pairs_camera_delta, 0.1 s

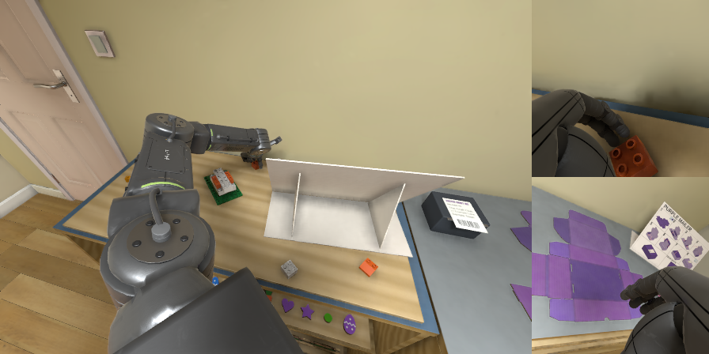R 569 247 75, 0 74 67, 82 -39 42, 81, tips 13 -10 103, 18 89 104, 3 90 105, -11 90 102, -24 88 86. L -40 -59 865, 17 64 75, 60 54 -59, 45, tips 13 -9 105, 20 -67 105, 5 -66 105, -9 -34 55, -18 -33 50. Base. Head 55 42. Camera 571, 0 -74 -67

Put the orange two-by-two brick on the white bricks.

R: position x=+0 y=+0 z=+0 | L: position x=+0 y=+0 z=+0 grip=-2 thumb thumb_x=+0 thumb_y=-2 thumb_z=+0 index index_x=+0 index_y=-1 index_z=+0 middle middle_x=+0 middle_y=-1 middle_z=+0 ring ring_x=+0 ring_y=+0 ring_z=+1 little little_x=+0 little_y=+0 little_z=+0 | base forward=+0 left=+0 turn_left=+0.0
